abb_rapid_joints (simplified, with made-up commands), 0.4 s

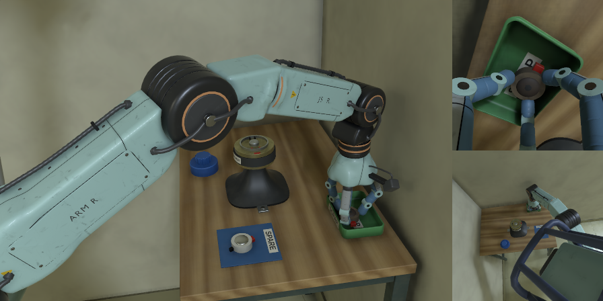R joints -30 48 56 -6 65 -150, 553 329 23, 2 2 -100, -100 -3 -2, 37, tips 0 -26 146, 23 14 146, -23 14 146. Torso joints 144. Base. Camera 311 -345 584, -1 87 -50, 100 -4 -8
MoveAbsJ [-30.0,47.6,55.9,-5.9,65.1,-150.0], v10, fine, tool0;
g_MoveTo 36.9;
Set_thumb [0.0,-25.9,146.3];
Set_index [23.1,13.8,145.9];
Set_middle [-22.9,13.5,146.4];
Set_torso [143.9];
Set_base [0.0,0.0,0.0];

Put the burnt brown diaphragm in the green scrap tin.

g_MoveTo 43.3;
Set_thumb [0.0,-29.5,146.4];
Set_index [25.5,14.9,146.0];
Set_middle [-25.1,14.6,146.5];
